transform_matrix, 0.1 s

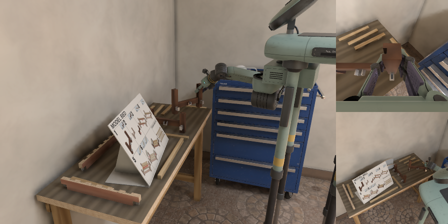R 695 -220 172, 70 -28 -65, -37 -93 0, 30. Base. Camera -53 1269 660, 52 -77 -36, -83 -55 -2
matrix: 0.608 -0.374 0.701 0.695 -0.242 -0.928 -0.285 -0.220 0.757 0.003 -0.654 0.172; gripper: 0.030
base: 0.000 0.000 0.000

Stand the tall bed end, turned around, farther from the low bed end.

matrix: 0.560 -0.522 0.644 0.691 -0.345 -0.853 -0.391 -0.229 0.753 -0.004 -0.658 0.171; gripper: 0.000
